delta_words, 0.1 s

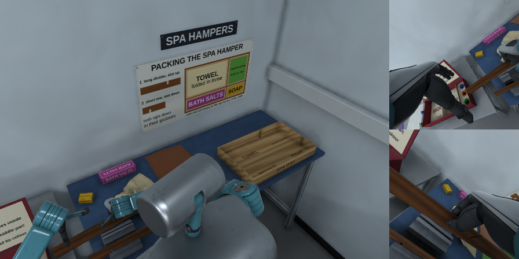R -318 1039 754, -4 100 5, -55 -6 84, 0, tips 15 38 124, 21 52 126, 4 54 125. L -428 851 562, 0 100 0, 69 0 -72, 96, tips 15 12 123, 21 -106 124, 4 -106 125. Base. Camera 1200, 1 60 80, 100 -2 0

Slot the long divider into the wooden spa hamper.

R right 0 tipaway 0 close 1t501510497i499493497m500498499 L right 0
